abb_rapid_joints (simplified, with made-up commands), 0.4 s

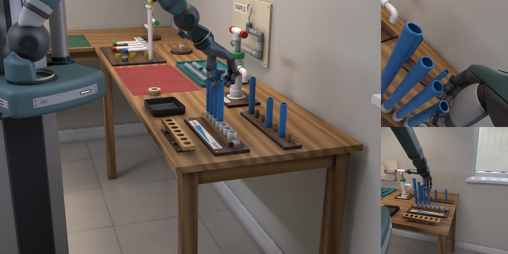R joints -59 26 114 4 0, 334 483 974, 0 0 -100, 52 86 0, 25, tips 15 27 124, 24 67 125, 6 67 125. Torso joints 652. Base. Camera 1358 -743 1408, -64 68 -34, 73 69 0
MoveAbsJ [-58.9,25.6,113.6,3.7,0.2], v10, fine, tool0;
g_MoveTo 24.7;
Set_thumb [15.0,27.4,124.3];
Set_index [23.8,67.3,125.4];
Set_middle [6.4,66.9,125.1];
Set_torso [651.6];
Set_base [0.0,0.0,0.0];

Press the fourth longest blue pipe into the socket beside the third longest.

MoveAbsJ [-58.8,23.3,112.8,6.6,0.1], v60, fine, tool0;
g_MoveTo 9.9;
Set_thumb [15.1,35.9,124.4];
Set_index [23.8,58.8,125.5];
Set_middle [6.4,58.6,125.3];
Set_base [0.1,0.0,0.0];
